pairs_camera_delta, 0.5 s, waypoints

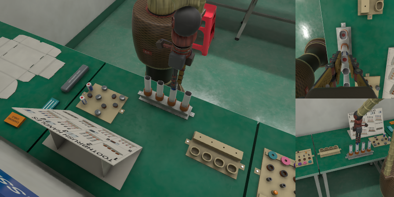R 116 -70 746, 2 55 84, -47 74 -48, 19. Base. Camera 787, -2 -55 -84

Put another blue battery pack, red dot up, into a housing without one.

position x=+1 y=+7 z=+10 rotation rx=-0.1 ry=+0.1 rz=+0.2 grip=-12 | base forward=+1 left=+1 turn_left=+0.0
